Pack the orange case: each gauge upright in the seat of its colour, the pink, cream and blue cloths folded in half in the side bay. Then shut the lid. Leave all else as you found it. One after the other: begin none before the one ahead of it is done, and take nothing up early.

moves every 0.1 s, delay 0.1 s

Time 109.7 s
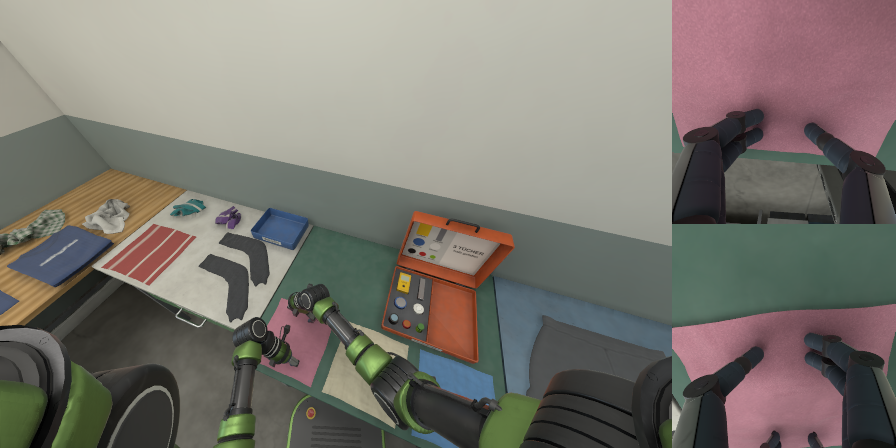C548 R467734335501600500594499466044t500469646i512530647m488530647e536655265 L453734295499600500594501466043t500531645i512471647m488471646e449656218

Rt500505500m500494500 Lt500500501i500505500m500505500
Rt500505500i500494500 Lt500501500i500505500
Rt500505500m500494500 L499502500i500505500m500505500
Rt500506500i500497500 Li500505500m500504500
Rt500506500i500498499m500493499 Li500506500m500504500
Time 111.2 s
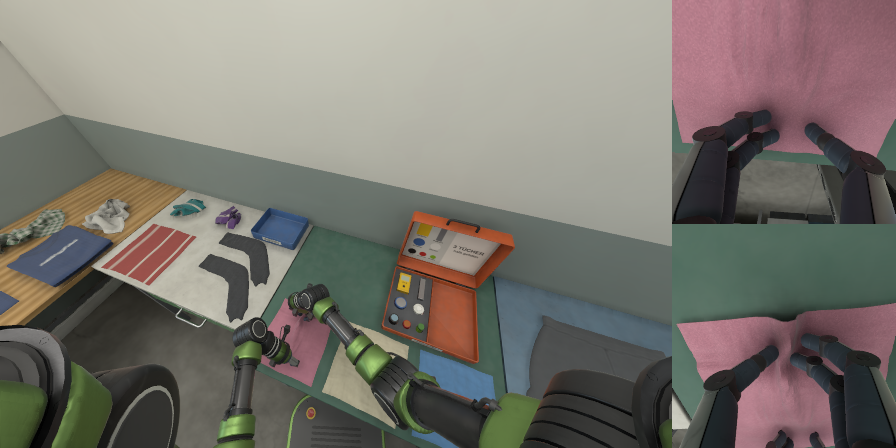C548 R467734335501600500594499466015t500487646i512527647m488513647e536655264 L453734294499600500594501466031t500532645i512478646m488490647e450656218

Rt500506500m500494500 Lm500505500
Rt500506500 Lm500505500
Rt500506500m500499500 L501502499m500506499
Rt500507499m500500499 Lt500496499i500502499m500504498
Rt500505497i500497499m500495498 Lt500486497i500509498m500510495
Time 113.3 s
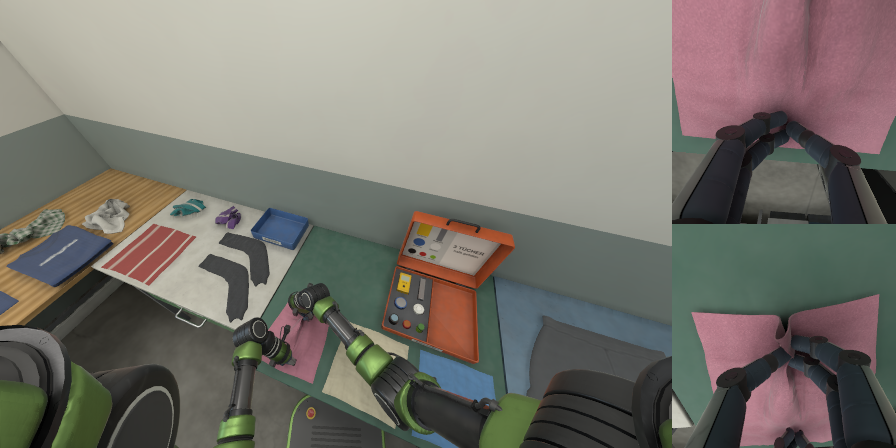C548 R467732334501600500594499466000t500500643i512515644m488510646e536655264 L453733294498600500594502466000t500510646i512494647m488499647e449656217

R501488498 L500491499t500494500
R500489499 L500492498t500494500
R500491499 L500493499t500495498i500503499m500505498
R500494499 L501495499t500487492i500511495m500512494
Lt500479487i500517492m500518490
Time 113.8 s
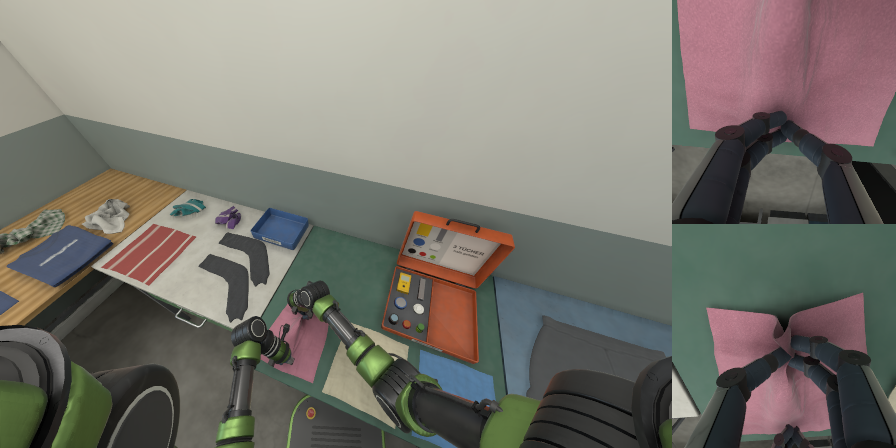C548 R467728334501600500594499466000t500500643i512515644m488510646e537655263 L453730294498600500594502466000t500505646i512495647m488498647e449656217

Lt500478486i500518491m500520489
R501499499
Lt500499500i500501500m500499499
Lt500501501i500499501m500497500
Lt500502501i500498501m500497500
Lt500502500i500498500m500498500
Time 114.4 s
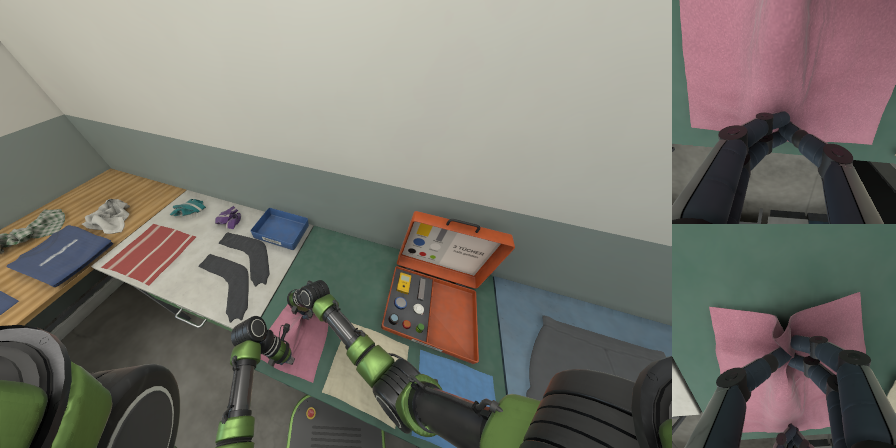C548 R472728335501600500594499467000t500500643i512515644m488510646e542655264 L458730295498600500594502467000t500504645i512497646m488497647e455656217

Lt500501500i500499500
Lm500500499
Lt500499499i500501499m500501499
hold
Lt500498499
Li500501500
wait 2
Lt500500499i500501500
Lt500510502i500491502m500491502
Lt500522502i500477502m500476502
Lt500532501i500473501m500472501
Lt500527499i500473499m500473499
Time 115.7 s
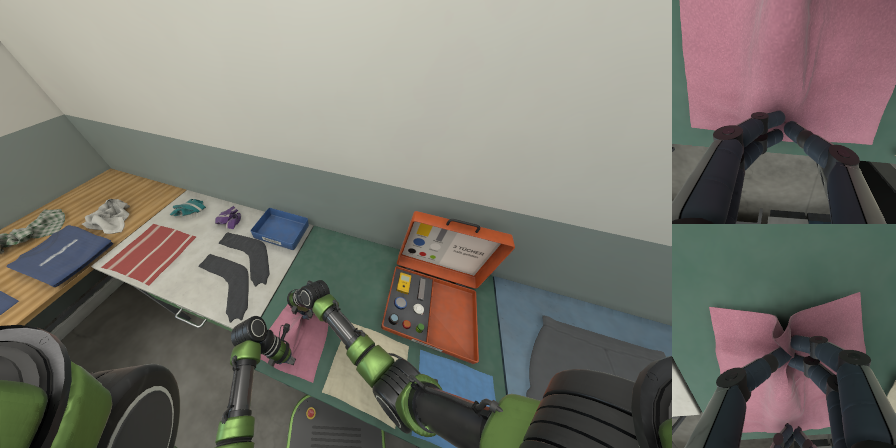C548 R472728335501600500594499467000t500500643i512515644m488510646e542655264 L458730295498600500594502467007t500513646i512489647m488489647e455656217

Lt500517499
hold
Lt500502500
Li500499500m500499500
hold
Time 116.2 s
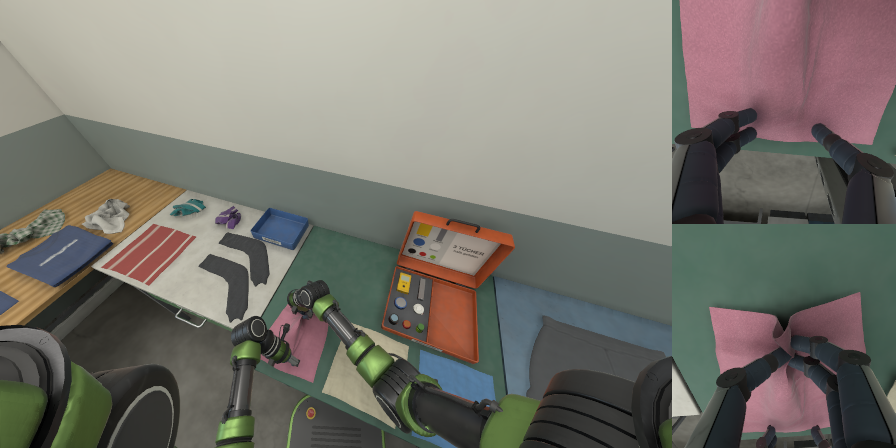C548 R472728335501600500594499467000t500500643i512515644m488510646e542655264 L458730295498600500594502467060t500540645i512462647m488462647e455656217

hold
L500500499
L501503501
L501507502501500500500
L502509503
L502510503
L502509503
L502508502
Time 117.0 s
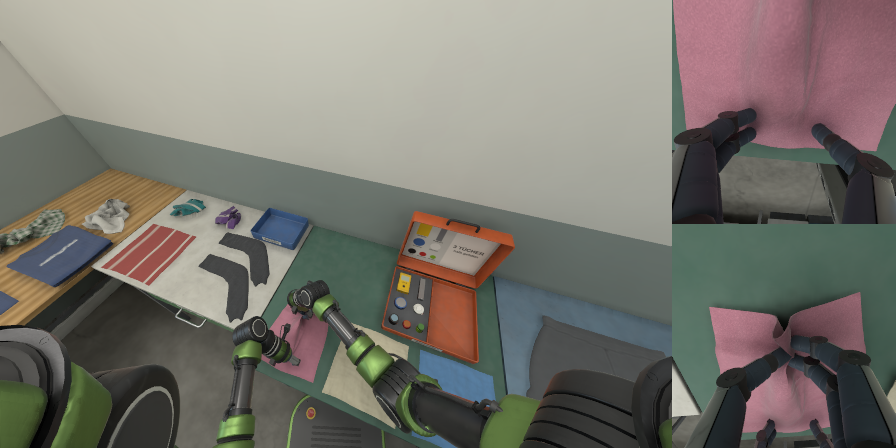C548 R472728335501600500594499467000t500500643i512515644m488510646e542655264 L458733296498600501594502467060t500540645i512462647m488462647e455656219

L501505501
L501504500
R501500500
L501503500t500500501
L501502500
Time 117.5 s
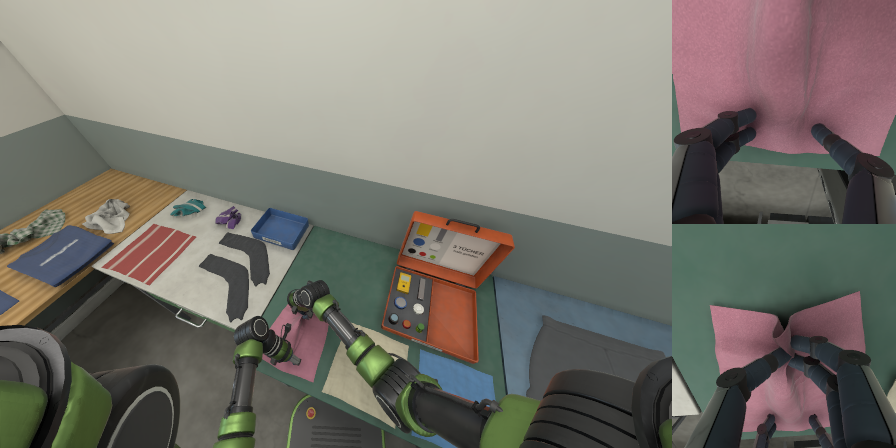C548 R467728335501600500594499466000t500500643i512515644m488510646e537656264 L453734296499600501594501466060t500539645i512462647m488461647e449657219

R501499500
Lm500501500
L500502500
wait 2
Lt500495500i500505500m500505500
hold
Li500505500m500505500
L500501500t500499500i500505500m500505500
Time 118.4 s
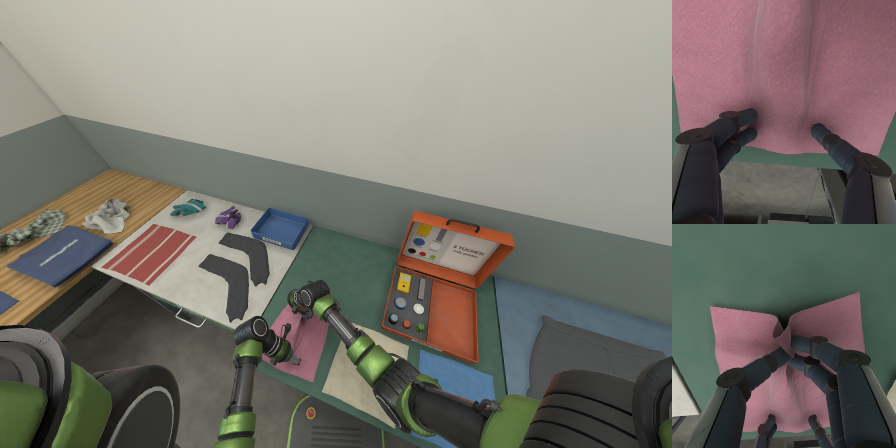C548 R467728335501600500594499466000t500500643i512515644m488510646e537656263 L453734296499600501594501466057t500538646i512464647m488464647e449657219

Li500505500m500505500
L500502501i500505500m500505500
Li500505500m500505500
Lt500499500i500506500m500505500
Lm500505500
Lt500499500i500506500m500506500
hold
L501501499i500506499m500506499
